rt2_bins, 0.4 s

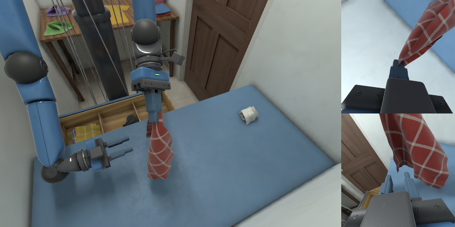R 568 -34 911, -2 100 -5, 96 1 -29, 30. L 623 58 1092, 80 -22 -56, -15 83 -54, 2. Base. Camera 868 -17 1444, -55 27 -79, 41 91 2

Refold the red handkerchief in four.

0 126 142 127 128 128 128 174 128 128 128 128 128 128 255 128 128 128
